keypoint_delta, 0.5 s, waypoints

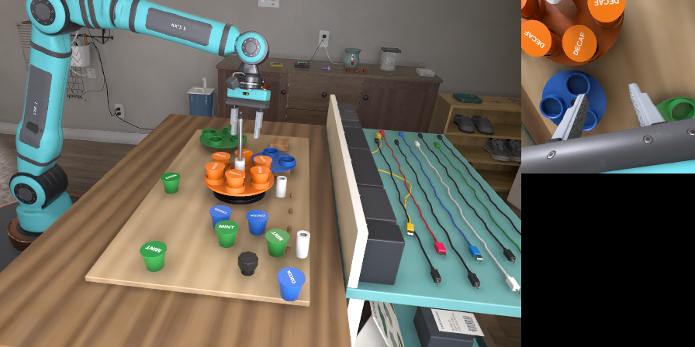R -28 374 989, -6 97 -22, -95 1 30, 57. Camera 492, 2 45 89, 100 -4 0

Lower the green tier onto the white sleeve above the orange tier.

R438527680502506528526505574
